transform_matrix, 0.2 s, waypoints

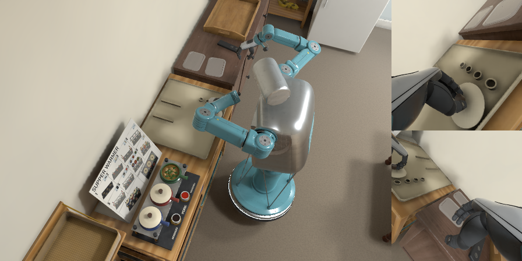R 355 -438 178, 0 0 -100, 99 16 0, 37, tips 15 21 124, 24 73 125, 7 73 125. L 427 -78 40, 0 0 -100, -99 17 0, 12, tips 16 -30 124, 21 -57 125, 4 -57 126. Base. Camera 172 1103 1579, 17 -54 -82, -94 -33 3
right matrix: -0.165 0.986 0.001 0.355 0.986 0.165 -0.001 -0.438 -0.002 0.001 -1.000 0.178; gripper: 0.037; thumb: 0.015 0.021 0.124; index: 0.024 0.073 0.125; middle: 0.007 0.073 0.125
left matrix: -0.171 -0.985 0.000 0.427 -0.985 0.171 0.002 -0.078 -0.002 0.000 -1.000 0.040; gripper: 0.012; thumb: 0.016 -0.030 0.124; index: 0.021 -0.057 0.125; middle: 0.004 -0.057 0.126
base: 0.000 0.000 0.000

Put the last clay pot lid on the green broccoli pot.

right thumb: 0.015 0.020 0.124
left matrix: -0.171 -0.985 0.000 0.427 -0.985 0.171 0.002 -0.078 -0.002 0.000 -1.000 0.044; gripper: 0.001; thumb: 0.016 -0.045 0.120; index: 0.020 -0.046 0.121; middle: 0.004 -0.050 0.122
